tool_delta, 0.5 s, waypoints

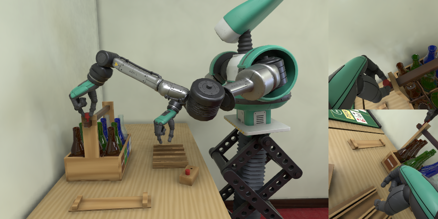R 0 339 909, 0 100 -9, -82 -5 -57, 20, tips 15 22 124, 16 69 125, 6 44 74, -10 40 66, -21 39 59. L -283 177 758, 0 98 20, 100 0 1, 5, tips 15 -31 124, 16 -58 126, 6 -45 63, -10 -42 56, -22 -42 51. Base. Camera 1238, 0 21 98, 100 1 0

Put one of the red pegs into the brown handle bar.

R616506527505509496492t500505500i499497500m500500500r500500500l500500500 L496499515500498500495t501487496i502513496m500500500r500500500l501501501 B500500500
